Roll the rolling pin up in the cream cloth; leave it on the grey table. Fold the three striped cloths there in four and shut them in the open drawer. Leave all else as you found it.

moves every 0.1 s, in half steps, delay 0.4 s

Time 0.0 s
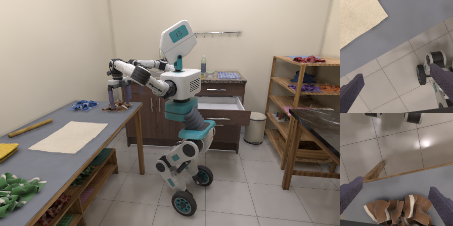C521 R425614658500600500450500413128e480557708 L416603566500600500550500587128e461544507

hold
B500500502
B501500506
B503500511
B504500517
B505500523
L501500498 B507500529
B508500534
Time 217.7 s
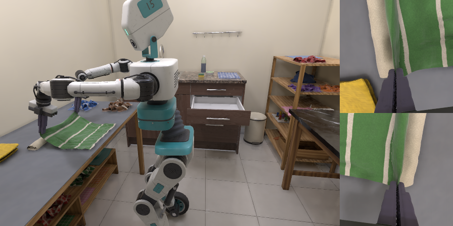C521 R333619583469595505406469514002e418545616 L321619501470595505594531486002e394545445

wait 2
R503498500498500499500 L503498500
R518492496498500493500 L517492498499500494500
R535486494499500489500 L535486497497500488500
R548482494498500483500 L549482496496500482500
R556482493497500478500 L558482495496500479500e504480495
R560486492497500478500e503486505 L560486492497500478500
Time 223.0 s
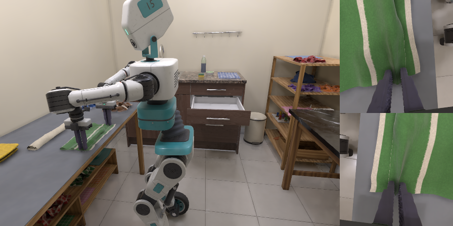C521 R389641575500600501401499514009e430551633 L377641494500600501599500485024e400551425

R511504499 L510502497e500496500
R511504499501500498505 L511502499500500500505e500496500
R511504499 L510502497e501496498
R511504499501500498503 L508502499e501502498
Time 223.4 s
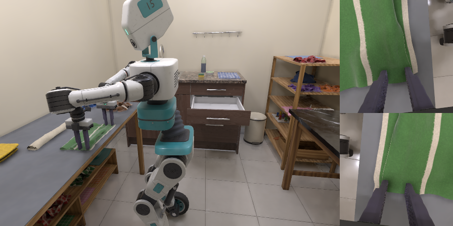C521 R390641575499600501401499514033e430551634 L378641494499600501599501485034e401551424

R510504500 L508502499
R510504500 L508502499
R510504500 L507502498
R508502499 L504502498498500499503
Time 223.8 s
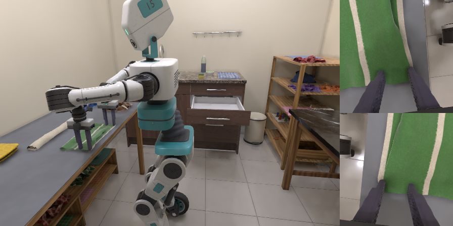C521 R392641574500600501401500514046e431551634 L380641493499600501599501485044e401550424

R506494499 L503494500498500499503
R503484500 L503482500500500500503
R500470500 L500468500
R500458500 L500458500
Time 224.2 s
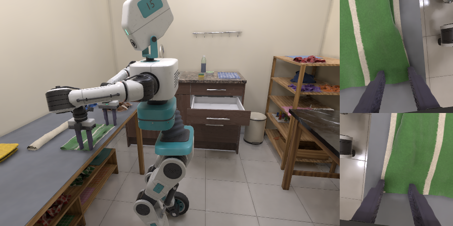C521 R394641574500600501401499515046e431551635 L382641493499600501599501485044e401550423

R500450500e505470504 L500452500
R500448500 L497448500
R500452500 L498452499
R500462500 L500462500
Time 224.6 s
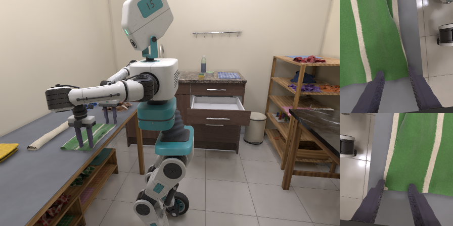C521 R394636574500600501401500515046e432550635 L382636493500600501599501485047e401549423

R500480500 L502480501
L500494500
hold
hold
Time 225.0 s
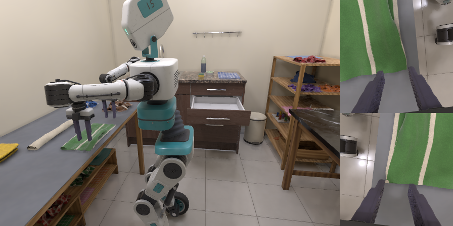C521 R394626574500600501401500515046e433544636 L382626493499600501599501485047e402544421

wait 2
R491500498500506500500 L501502506500494500500
R481500495498514499500 L503504512500488500500
R472502493498520499500 L502504517502484501500
R468502492501524498503 L502504517502480501500e493494515
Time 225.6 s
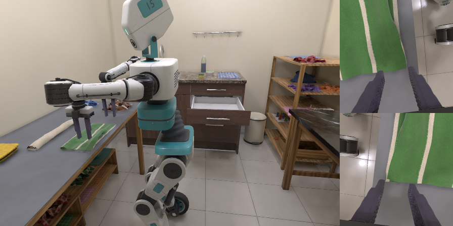C521 R394624574500600501401500515046e433543636 L382624493500600501599500485047e403543421

R463502491501526498500 L504504518502476501500
R459502491500528497504 L503504522500474503500
R459502491500532497500 L505506527500472503500
R460502489501532498500 L505506527502470501503
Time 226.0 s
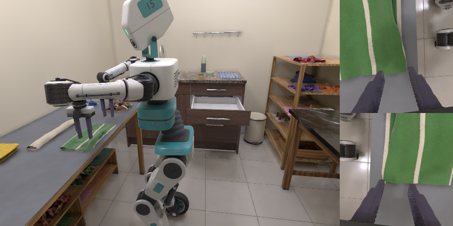C521 R392624573501600500402501521046e431544634 L383625495500600501600501491047e402543423

R460502486500532500500 L506506528502468501500
R461502485500532500500 L506508528502468501500
R467502484501530498500 L505508529502466504500
R471502482501530498500 L505508532502464504500
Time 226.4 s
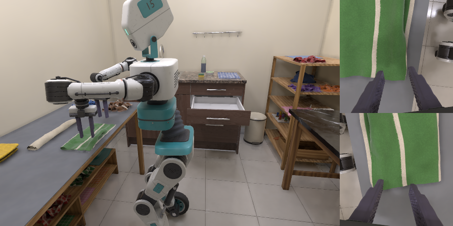C521 R382625571503600500410503544050e426544629 L383626500497600501599503513047e400543427

R474504482501528498500 L507508533503464502500
R478506480501528498503 L505508532503464502500e490500528
R480506474501530498500 L505506532503462502500e491498531
R480506471503530500500 L505506532503462502503
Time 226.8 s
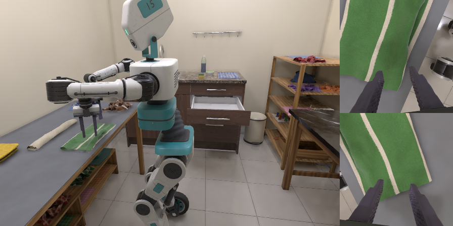C521 R374625568505600500423504564050e421545622 L384627506495600501593504537050e397544432

R478508470503530500500 L505508532504464501500
R478510467501530498500e484502462 L505508532504464501500
R479510463501532498500e482502455 L505508532505464504500
R480510461503532500500 L506508531505466504504
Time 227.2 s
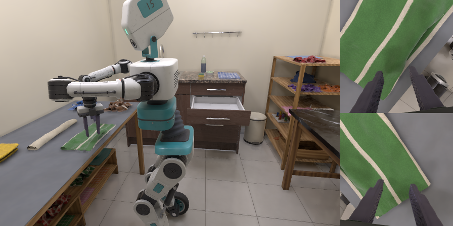C521 R369626563507600500440504580053e417546615 L386629513493600501579505562050e395544439

R480510464503530500500 L506506528504466501500
R480510464501528498503 L505504529504468501500
R483512464501528498500 L505506529503470502500
R483512464503528500500 L505506527503470502500
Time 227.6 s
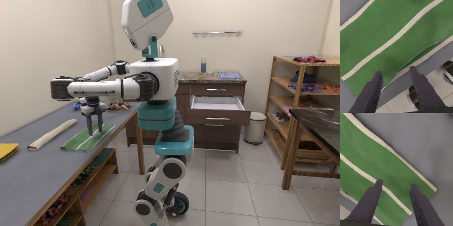C521 R364628556508600499461504592053e413547606 L387631521491600502559504581053e393546446

R483510466503526500500 L504506524504472501500
R486510469503524500500 L504506521504476501500e498502519
R487508472502520501500 L504504518503480502500e499498517
R489506476502518501500 L502504517503482502503e499502517
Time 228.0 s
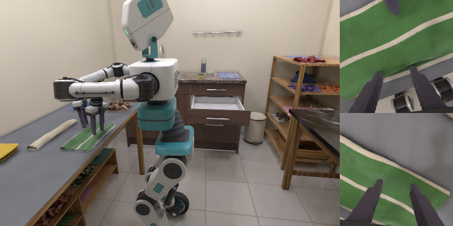C521 R360631548510600499482502598053e410550595 L388632527489599502537502593054e392548452

R491506480501514498500 L502504514503484500500e499506512
R491504485500512500500 L501500511503488500500
R496504492 L502502507502494501500
hold
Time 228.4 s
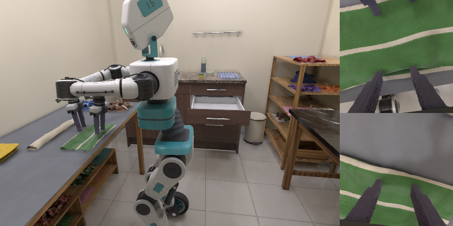C521 R357633541510600500500500600056e409552586 L389633532487599502519500598054e392548457

R500500500500500500500 L501500498
hold
hold
hold
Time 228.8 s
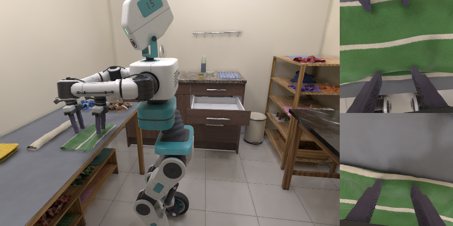C521 R355634537510599499509500600056e409553581 L389634534486599503509499600057e392549459

R500510500 L497512500
R498522499 L494522501
R498528499 L496528502
R500528500 L497526500
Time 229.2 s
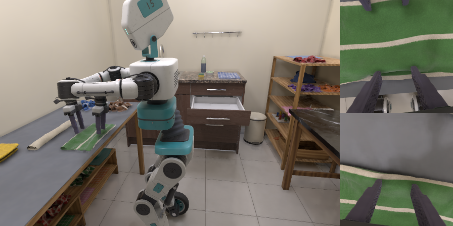C521 R355634537510599499509500600056e409553581 L389634534486599503510498600057e392549459

R502522501 L497522500
R500514500500500500497 L498514499500500500497
R500508500 L500508500500500500496
R500506500 L500506500500500500509
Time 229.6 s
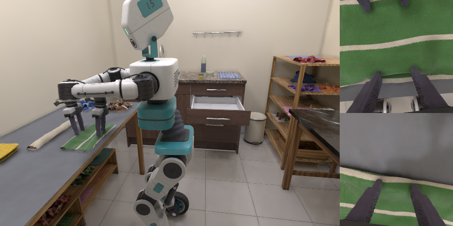C521 R355637537510599499509500600056e409555580 L389637534486599503510499600057e392552460

R499504502500500500496
L500504500
R500504500500500500503
hold
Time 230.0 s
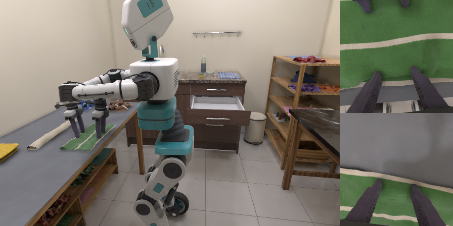C521 R355641537511599499509500600056e409557579 L388641534486599503510499600057e392554460

hold
hold
hold
hold
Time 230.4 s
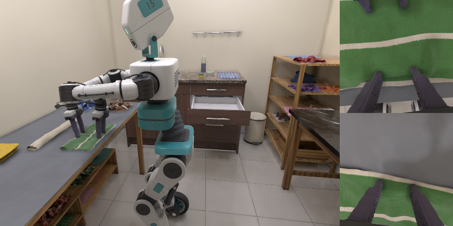C521 R355641537510599499509500600052e409558579 L388641534486599503510499600056e392554460

R502504501500500500496 L500504500500500500496
hold
hold
R500504500501500498500
hold
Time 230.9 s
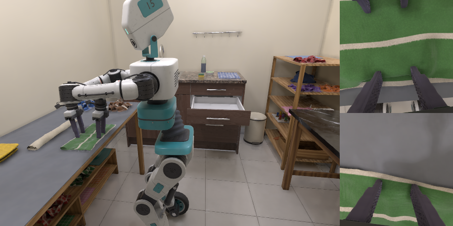C521 R355641537510599499509500600055e409557579 L388641534486599503510499600056e392554460

hold
L500504500
R500504503500500500494 L500504500500500500493
hold
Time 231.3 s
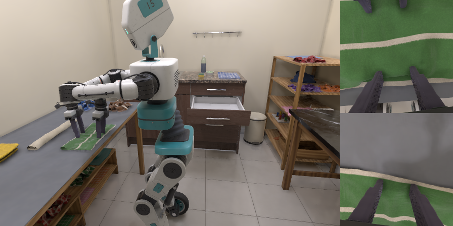C521 R355641537510599499509500600051e409557579 L388641534486599503510499600052e392554460

hold
hold
R500504500501500498492 L500504500501500498492
hold
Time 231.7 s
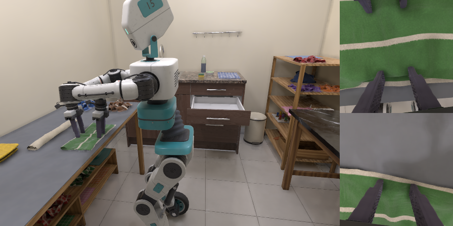C521 R355641537510599499509500600049e409557579 L388641534486599503510499600046e392554460

hold
hold
R502504501500500500492 L500504500500500500492
hold
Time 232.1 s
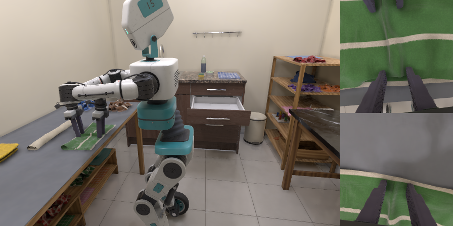C521 R355641537510599499509500600038e409557579 L388641534486599503510498600038e392554460

hold
hold
R500504500500500500492 L500504500500500500492
hold
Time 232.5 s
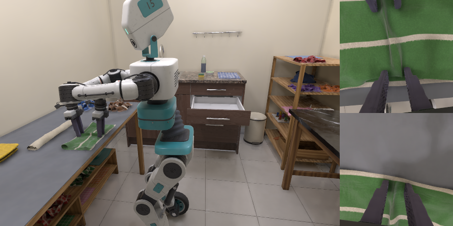C521 R355641537510599499509500600030e409557579 L388641534486599503510498600031e392554460

hold
hold
R502504501501500498491 L500504500500500500490
L500504500498500499490
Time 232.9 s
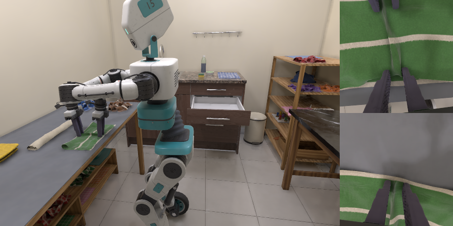C521 R355641537510600499509500600023e409557579 L388641534486599503510498600024e392554460

R501504498498500499503 L501504498498500499503
hold
hold
R502504501500500500495 L501504498500498500496
R502504501
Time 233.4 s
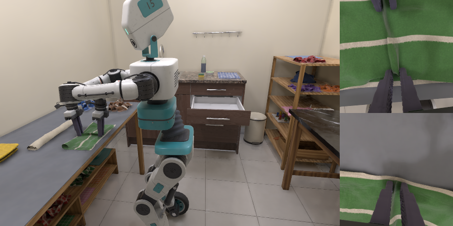C521 R355641537510600500509499600015e409557579 L388641534486599503510499599014e392554460

hold
hold
hold
hold
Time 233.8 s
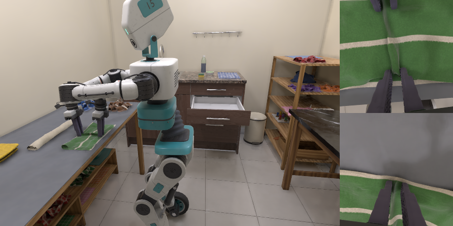C521 R355641537510600499509500600017e409557579 L388641534486599503509498600017e392554460

R502504501501500498496 L500504500498502499494
hold
R501504498 L501504498500500500500
hold
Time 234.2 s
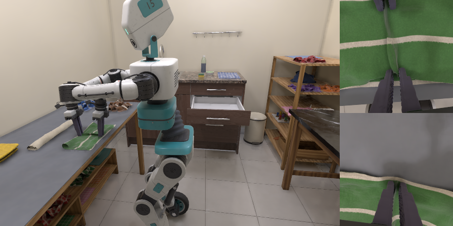C521 R355641537510600499509500600010e409557579 L388641534486599503509498600012e392554460

L501504498500500500495
hold
hold
hold
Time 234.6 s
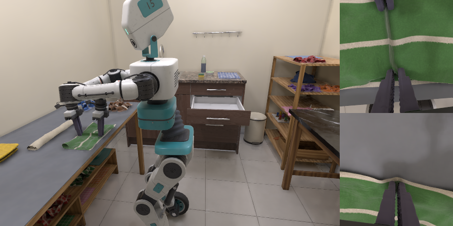C521 R355641537510599500509499600005e409557579 L388641534486599503510498600009e392554460

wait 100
R501490498 L501490498
R501474498 L501474498
R500460500 L500460500
R499454502 L500456500
R499458502 L500460500
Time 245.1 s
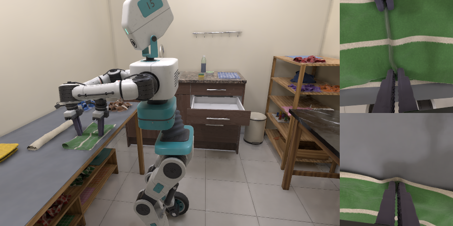C521 R355641537510599500509499600005e409557579 L388641534486599503510498600007e392554460

R500468500498500499495 L500468500
R503482500 L500482500
R500494500500500500500
hold
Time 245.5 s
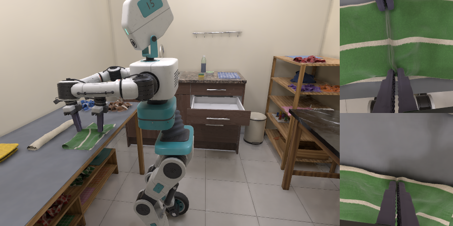C521 R355632537510599500509499600004e409553580 L388632534486599503510498600006e392550459

hold
hold
hold
hold
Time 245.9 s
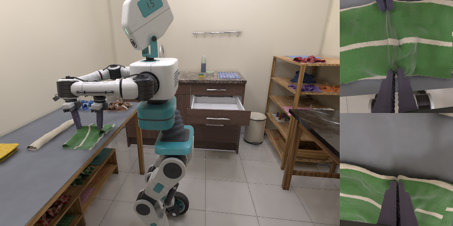C521 R355629537511599499509500600002e409551581 L388629534486599503510499600006e392548459

R500502500 L497502500
R500504500 L494504501500500500506
R500506500 L494504501
R500506500 L497504500500500500524
R500506500 L500502500
R500508500 L503502500500500500510
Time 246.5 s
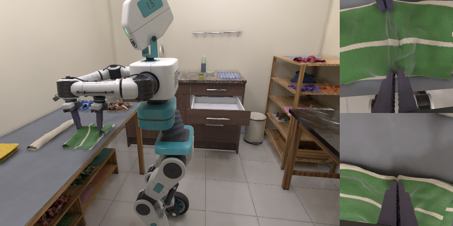C521 R355629537511599499509500600002e409551581 L388629534486599503510499600006e392548459

R500508500 L508504499500500497500
R500508500 L514508498499500494508
R500510500 L518512496499500494500
R500510500 L522514497498500493504
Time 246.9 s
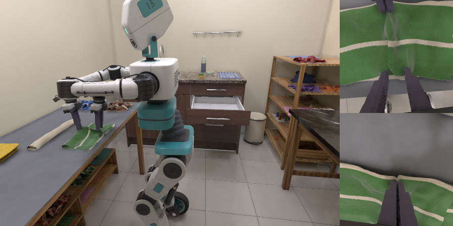C521 R355631537510599499509500600002e409552581 L387630534486599503510499600030e392549459

R500508500 L522512497499500492500
R500506500 L517508498
L510504497500500497500
hold
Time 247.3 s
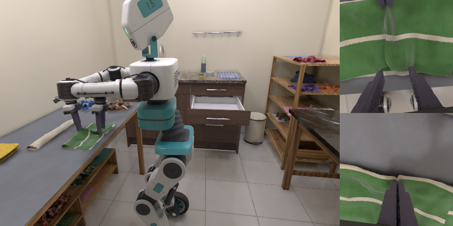C521 R355633537511599499509500600002e409553581 L391632534490599502510499600052e392550459

hold
hold
R500502500 L496506502501502506497
R500504500 L490510503501506511495
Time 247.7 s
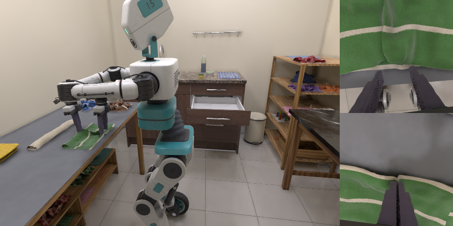C521 R355634537511599499509500600002e409553580 L394633533493600502510499600052e392551459

R500506500 L489514501502508514500
R500508500 L488516503502510514500
R500508500 L490518503500508513500
R500508500 L493516502500506510500
R500506500 L497516500
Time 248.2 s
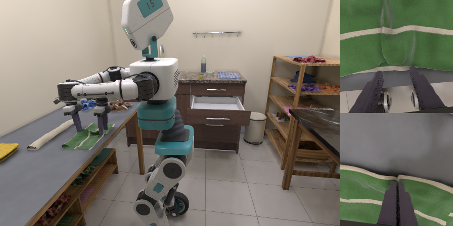C521 R355634537511599499509500600002e409554580 L393635534489599502512499599052e392552459

R500504500 L498516499
R500504500 L497512500
L499508502500500500497
L500506500
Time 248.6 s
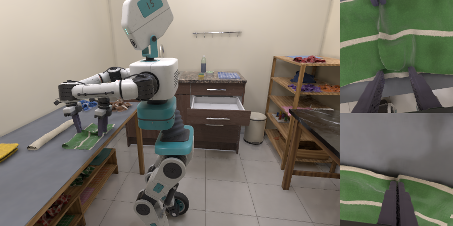C521 R355636537511599499509500600002e409555580 L391638534480598503518500598047e392553460

hold
L501502498500500500490
hold
L500502500500500500509
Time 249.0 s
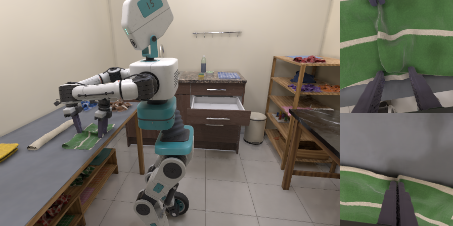C521 R355637537511599499509500600002e409555580 L390641534480598504518500598047e392554460

hold
hold
hold
hold
hold
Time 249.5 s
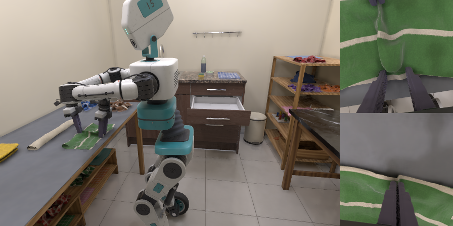C521 R355637537510599499509500600002e409555580 L390641534479598504518500598036e392554460

L500502500500500500496
hold
R500502500
hold
L500502500500500500492
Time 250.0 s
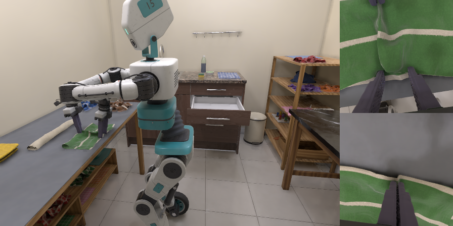C521 R355637537510599499509500600002e409555580 L391641534479598504518500598045e392554460

hold
hold
hold
L500502500500500500492
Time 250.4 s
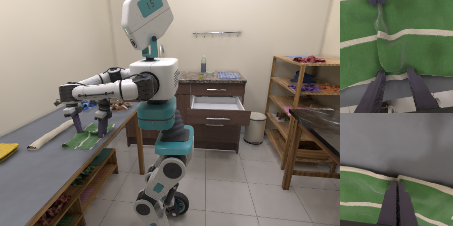C521 R355637537510599499509500600002e409555580 L391641534479598504518500598042e392554460

hold
hold
R500502500
L498502499500498500492
hold
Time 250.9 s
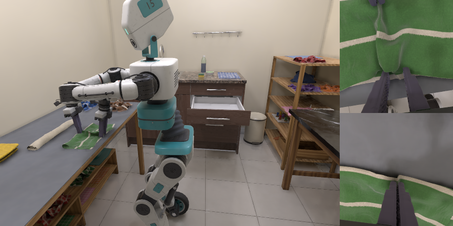C521 R355637537510599499509500600002e409555580 L391641534479598504518500598026e392554460

L498502499500500500500
hold
L498502499500500500491
R500502500
L500502500500500500503
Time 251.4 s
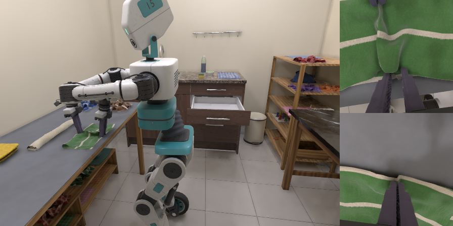C521 R355637537510599499509500600002e409555580 L390641534479598504518500598019e392554460

hold
L498502499500500500497
hold
hold
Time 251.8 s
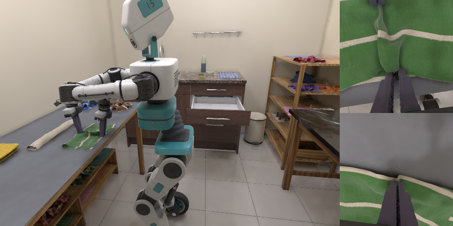C521 R355637537510599499509500600002e409555580 L390641534479598504518500598010e392554460

hold
hold
L500502500500500500503
R499502502 L500502500500500500495
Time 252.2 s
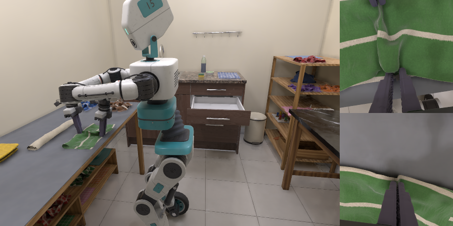C521 R355637537510599499509500600002e409555580 L390641534479598504518500598013e392554460

hold
R500502500 L498502499
hold
hold
hold
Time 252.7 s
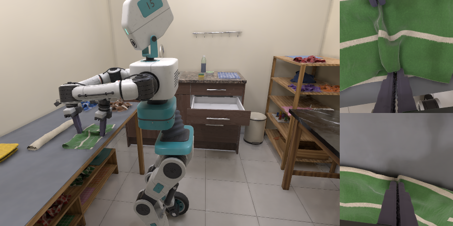C521 R355637537510599499509500600002e409555580 L390641534479598504518500598005e392554460

hold
hold
hold
R500502500
L497502500
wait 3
R500498500 L498494499
